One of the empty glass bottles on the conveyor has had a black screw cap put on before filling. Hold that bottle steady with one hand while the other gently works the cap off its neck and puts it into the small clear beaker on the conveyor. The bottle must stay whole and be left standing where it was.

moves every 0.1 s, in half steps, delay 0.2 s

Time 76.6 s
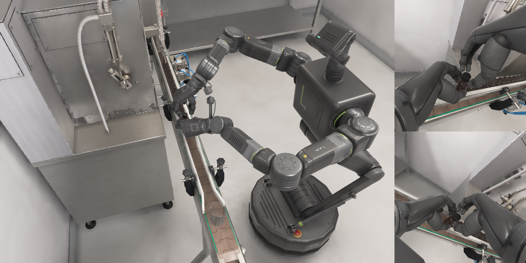C546 R479717486500600500400500501030t515525624i524569625m506569625r490540566l479539559e534674560 L480729486480559578597500525025t514470624i523430625m506430625r490457556l478458551e565700393

R503498499500600500500e489492405
R504508499500578500500
R504514499501552498500e497496442
R504512499501526498500
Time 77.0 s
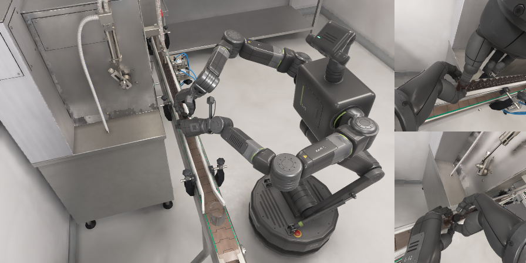C546 R479717486499600500422500563030t515525624i524569625m506569625r490540566l479539559e532672543 L480729485480559578597500525025t514470624i523430625m506430625r490457556l478458551e565700393

hold
hold
R502498501
Rt500501500
Rt500505500i500496500m500496500
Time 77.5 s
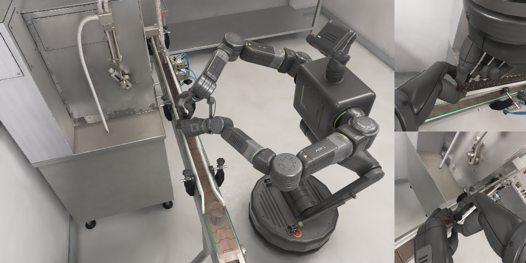C546 R479719486500600500430500571030t515525624i524569625m506569625r490540566l479539559e532671539 L480729485480559578597500525025t514470624i523430625m506430625r490457556l478458551e565700393

R503498497
R503498497500488500500t500505500i500496500m500496500
R503498499500468500500t500504500i500495500m500495500
R501496503500442500500t500500499i500499500m501500500
R504496501500414500500t501510497i499495499m500496498r500500499l500500499e509500582 Lt505465484i498519494
